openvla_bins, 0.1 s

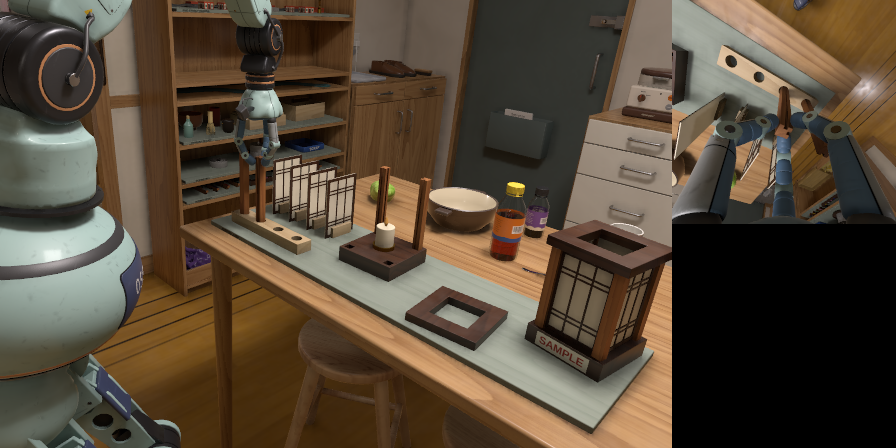R -165 -144 1172, -5 92 38, -71 -30 64, 17, tips 0 -16 147, 15 9 148, -15 8 147. Base. Camera 510, 6 -92 -38

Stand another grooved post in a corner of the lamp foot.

128 125 127 128 128 128 3 128 128 128 127 128 128 128 128 128 128 128 128
